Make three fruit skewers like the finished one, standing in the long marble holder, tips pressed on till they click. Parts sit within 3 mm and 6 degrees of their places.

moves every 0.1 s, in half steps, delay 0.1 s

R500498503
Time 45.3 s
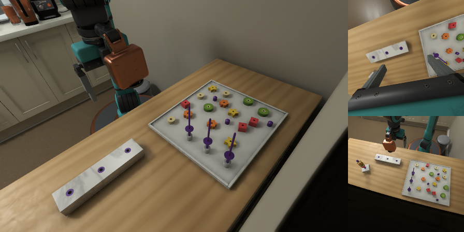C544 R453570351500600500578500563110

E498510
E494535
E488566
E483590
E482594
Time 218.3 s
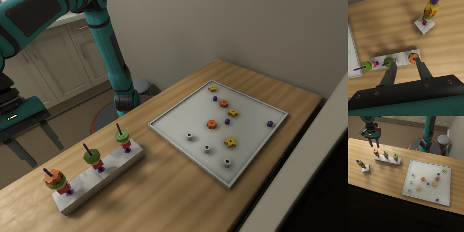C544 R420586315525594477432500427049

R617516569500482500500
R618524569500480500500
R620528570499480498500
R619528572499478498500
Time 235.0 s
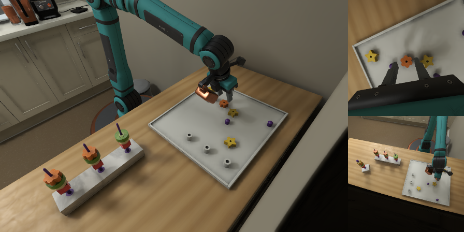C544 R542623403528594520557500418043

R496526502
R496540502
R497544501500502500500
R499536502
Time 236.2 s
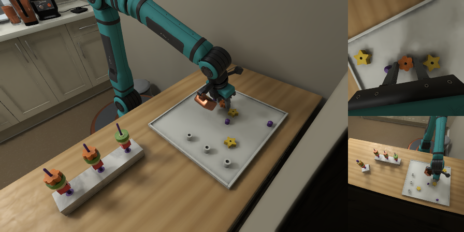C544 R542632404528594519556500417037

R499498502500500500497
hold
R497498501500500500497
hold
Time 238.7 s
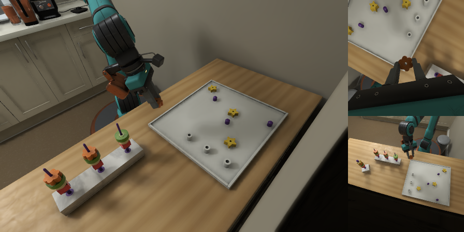C544 R471596366534594495485500401032

R397456447500526500500
R414462456500518500500
R433470466499512502500
R455480479
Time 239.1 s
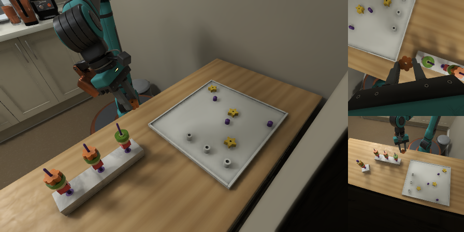C544 R456589358534594491473501404032

R472486487
R486494494
R493496498
hold
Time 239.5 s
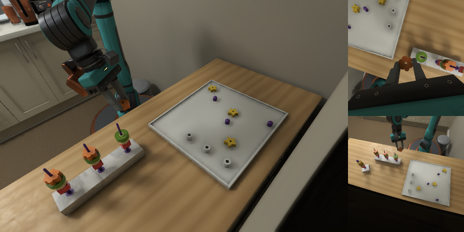C544 R452588356533594490472500404032

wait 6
R501498504
hold
hold
hold
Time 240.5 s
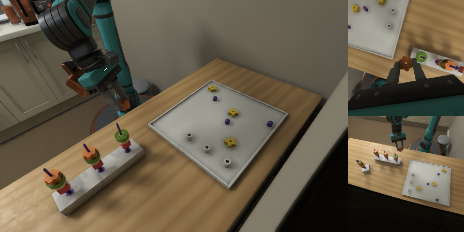C544 R452588357533594490472500404032

hold
R495498491
R491498477
R486498458
R484500446
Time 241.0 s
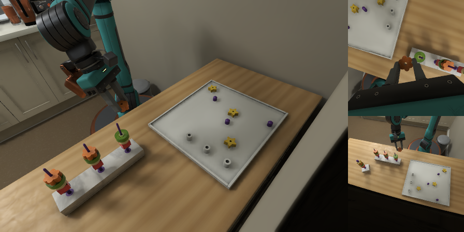C544 R451588353533594490472500404032

R482500445
R484506452
R489508468
R493514483
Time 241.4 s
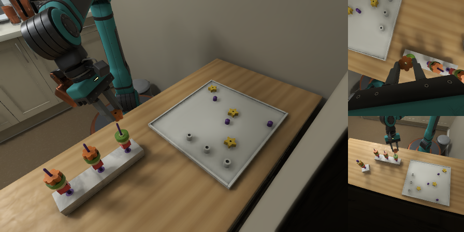C544 R449589345533594491472500404032

R498518494
R500522500
R501532502
R501542502
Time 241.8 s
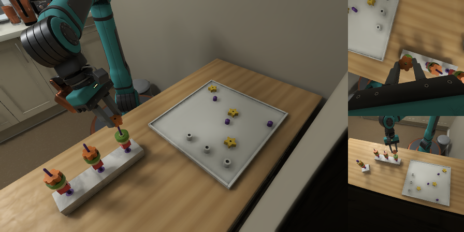C544 R448593344533594490472500404032

R499552502
R499556502
R499546502
R501532502
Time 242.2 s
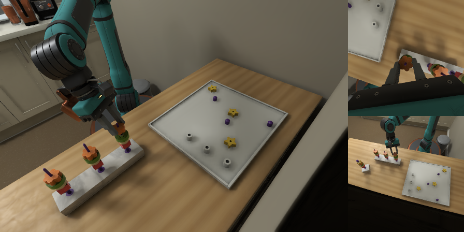C544 R448602344533594490472500404032

R501516502
hold
hold
hold
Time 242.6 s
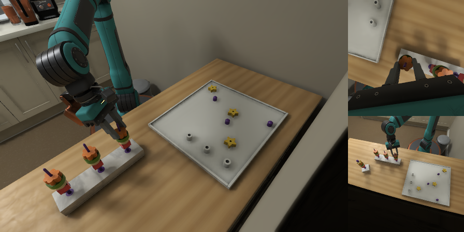C544 R448604344533594490472500404032

R499498504500500500514
hold
hold
hold
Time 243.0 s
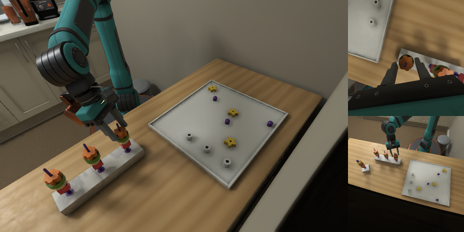C544 R448604344533594491472500404046

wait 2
R502480501
R507464504
R529450506
R557448511
R593462513500502500500
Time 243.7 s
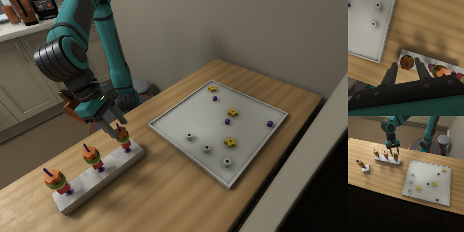C544 R451599344533594490472500404046

R620480513500504500506
R637498514
R644512513499506498500
R644522512499506498500
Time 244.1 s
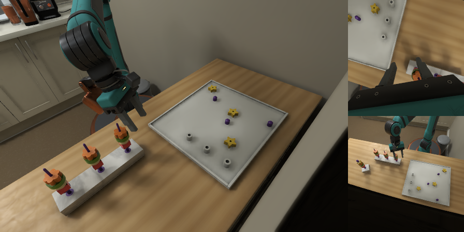C544 R470596346532594490471500404052

R644526511499506498500
R645528513499506498500
R646530512501506497500
R644532514501506497500
